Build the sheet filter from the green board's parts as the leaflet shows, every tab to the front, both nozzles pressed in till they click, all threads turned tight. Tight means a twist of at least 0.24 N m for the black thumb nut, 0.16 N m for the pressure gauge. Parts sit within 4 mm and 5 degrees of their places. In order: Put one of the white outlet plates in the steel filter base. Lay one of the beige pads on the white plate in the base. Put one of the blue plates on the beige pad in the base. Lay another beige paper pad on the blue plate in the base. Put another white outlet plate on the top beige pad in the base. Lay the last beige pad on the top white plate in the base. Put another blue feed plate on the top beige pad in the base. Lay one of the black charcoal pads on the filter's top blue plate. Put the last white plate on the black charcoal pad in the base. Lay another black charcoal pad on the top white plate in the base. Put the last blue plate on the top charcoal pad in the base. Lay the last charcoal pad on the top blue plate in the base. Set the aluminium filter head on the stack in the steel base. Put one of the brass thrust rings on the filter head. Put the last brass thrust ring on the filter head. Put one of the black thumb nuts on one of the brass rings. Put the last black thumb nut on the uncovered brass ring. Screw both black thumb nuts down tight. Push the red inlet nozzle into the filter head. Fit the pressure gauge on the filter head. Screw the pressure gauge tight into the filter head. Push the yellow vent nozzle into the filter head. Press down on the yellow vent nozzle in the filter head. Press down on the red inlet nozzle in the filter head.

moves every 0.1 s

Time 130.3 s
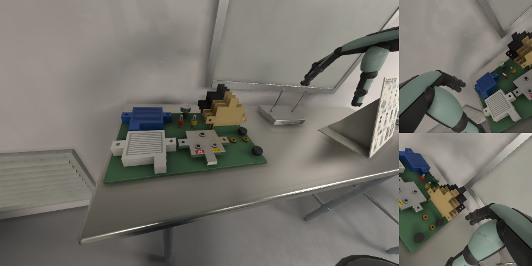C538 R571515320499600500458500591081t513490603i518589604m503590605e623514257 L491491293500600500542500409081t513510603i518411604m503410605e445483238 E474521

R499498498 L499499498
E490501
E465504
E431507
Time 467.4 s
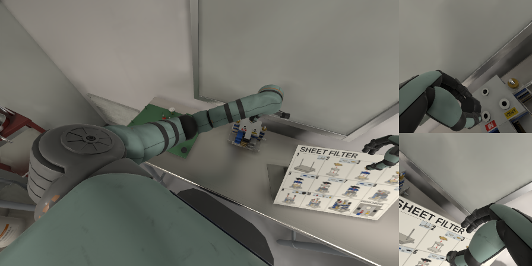C552 R618584293500600500553500585045t513510604i518567605m503568605e623511207 L567614358499600500477500403026t513481604i517443605m503442605e490590325 E533554

L545512499501493499500
L538515499501494499500
L523515500500497498500
L510513501500499498500
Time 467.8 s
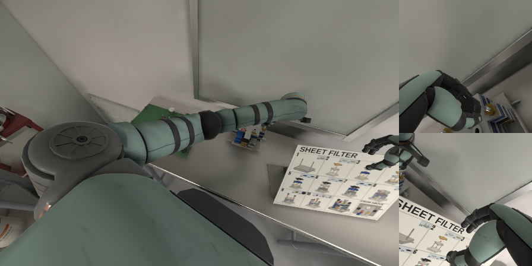C552 R618584293500600500553500585045t513510604i518567605m503568605e622511207 L583620358499600500485500401026t513481604i517443605m503442605e506580319 E533554

L502507501
hold
hold
hold
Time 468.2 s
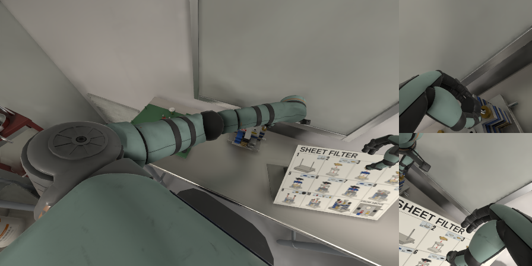C552 R618584293500600500553500585045t513510604i518567605m503568605e623510207 L585622358500600500486500401026t513481604i517443605m503442605e508579318 E533554

hold
hold
L497499499
hold
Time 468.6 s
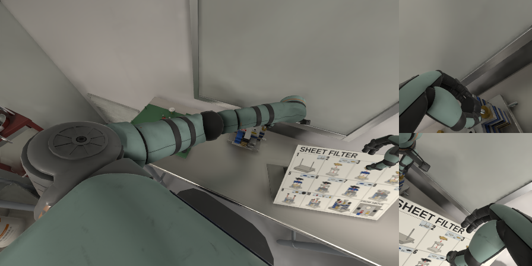C552 R618584293500600500553500585045t513510604i518567605m503568605e622511207 L584622358500600500486500401026t513481604i517443605m503442605e507580318 E533554

hold
hold
hold
hold
L498500501
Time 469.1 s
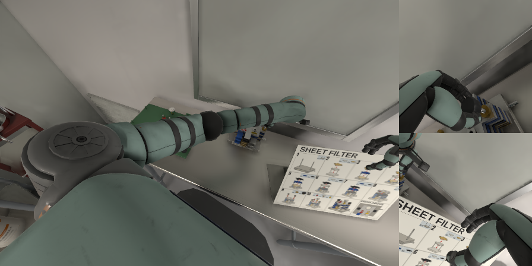C552 R618584293500600500553500585045t513510604i518567605m503568605e623510207 L584622358500600500486500401026t513481604i517443605m503442605e507580318 E533554

L498502502
L498504503
L498505503
L499504502t499484496
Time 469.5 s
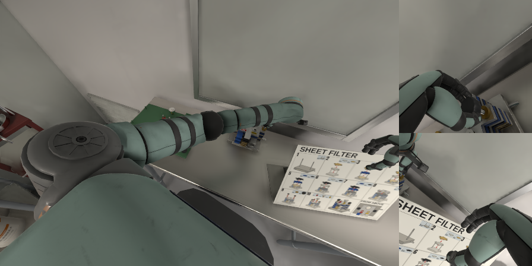C552 R618584293500600500553500585045t513510604i518567605m503568605e622510207 L584625360500600500486500401026t513481604i517443605m503442605e507579318 E533554

L498503500
L498502499
L498502499
L498502499500499500500
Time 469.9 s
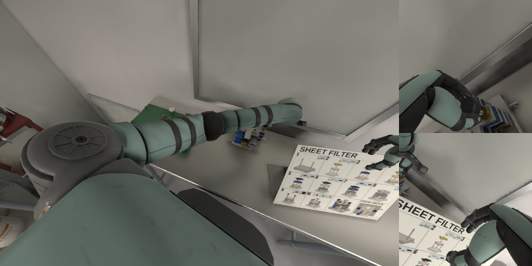C552 R618584293500600500553500585045t513510604i518567605m503568605e623511207 L585626360500600500486500401026t512481604i518443605m503442605e508579318 E533554

hold
L498502499500500500500
Lt502484496
L497501499
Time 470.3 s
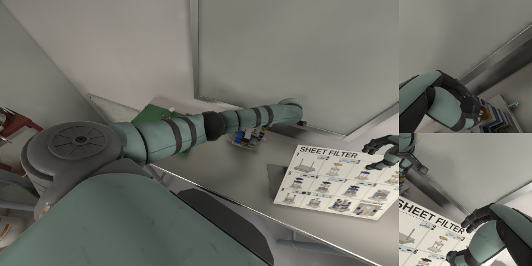C552 R618584293500600500553500585045t513510604i518567605m503568605e623511207 L585626360500600501486501401026t512481604i518443605m503442605e508579317 E533554

L497499499
L498497500
L498494500
L498491499
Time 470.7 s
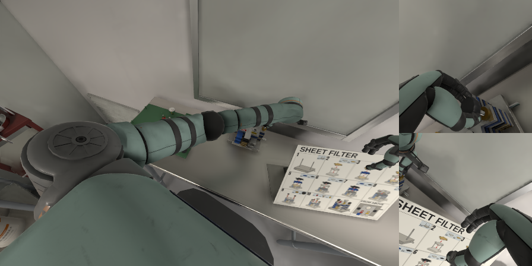C552 R618584293500600500553500585045t513510604i518567605m503568605e622510207 L584625360500600500486500401026t513481604i518443605m503442605e508579317 E533554

L498492499
L497494499
hold
hold
hold
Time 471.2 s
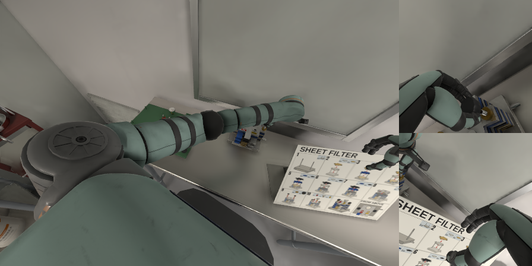C552 R618584293500600500553500585045t513510604i518567605m503568605e623510207 L584623360500600500486500401026t513481604i518443605m503442605e507579318 E533554

L499501499
L498503499
L498505499
L498505500
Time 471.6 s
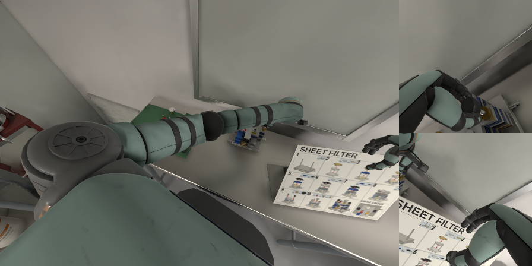C552 R618584293500600500553500585045t513510604i518567605m503568605e622510207 L584625360500600500486500401026t513481604i518443605m503442605e508579317 E533554

L498503500
L498501499
L498501499
hold
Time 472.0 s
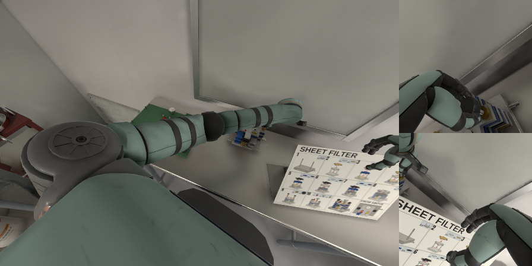C552 R618584293500600500553500585045t513510604i518567605m503568605e623511207 L585626360500600500486500401026t513481604i518443605m503442605e508579317 E533554

hold
L498499499
L498497499
L498494500e499496504
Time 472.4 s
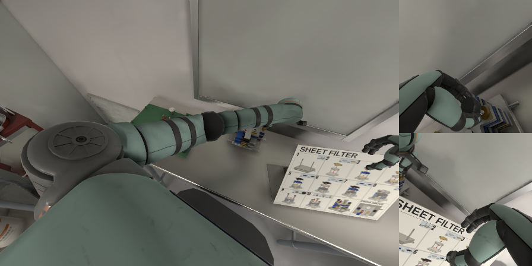C552 R618584293500600500553500585045t513510604i518567605m503568605e623510207 L584625360500600500486500401026t513481604i518443605m503442605e508579317 E533554

L498491500
L498491499
L497493499
hold
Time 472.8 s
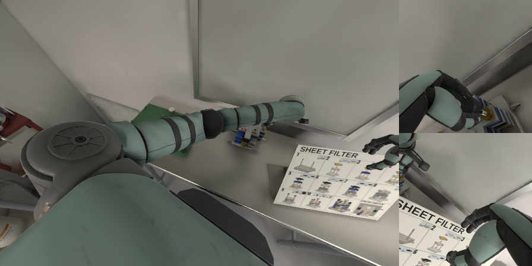C552 R618584293500600500553500585045t513510604i518567605m503568605e622510207 L584623360500600500486500401026t513481604i518443605m503442605e507578319 E533554

hold
hold
L499499499
L499501498
L499503498
